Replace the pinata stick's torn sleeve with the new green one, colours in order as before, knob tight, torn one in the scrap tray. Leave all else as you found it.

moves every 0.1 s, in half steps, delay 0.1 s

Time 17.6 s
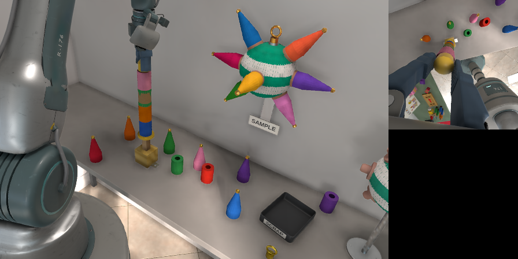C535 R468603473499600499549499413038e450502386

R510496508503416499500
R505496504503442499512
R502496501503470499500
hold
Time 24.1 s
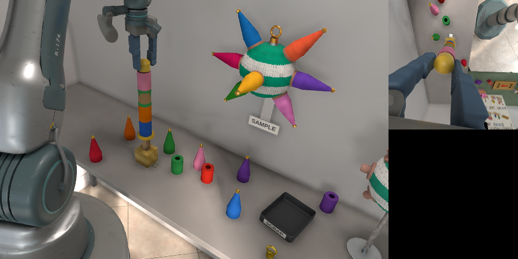C535 R462603473499600500431499428038e448502386

R521498491502382496500
R521498496501382498500
R519498501501382498500
R518498503501382498500
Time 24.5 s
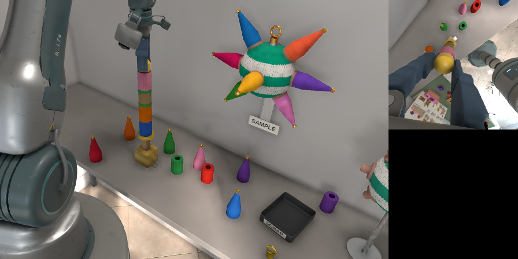C535 R466603472500600500509500400038e449502385

R517498507501386498500
R514498508501394498500
R510498507501416498500
R505498504500442500511
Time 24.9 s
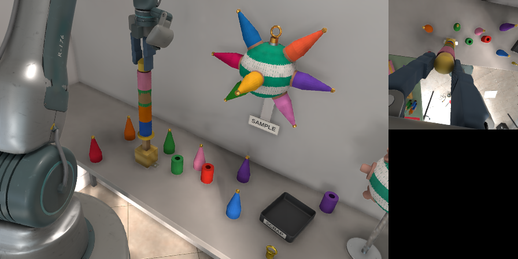C535 R469603474500600500578500438038e451503386

R502498501500470500500
hold
hold
R500496496500504500500
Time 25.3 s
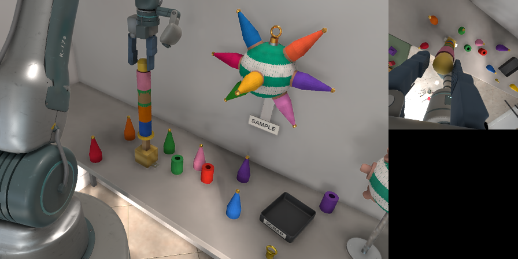C535 R470603475500600500592500462049e451503387

R504496491500520500500
R504496486500540500500
R499496482500570500500
R489498480502594501500
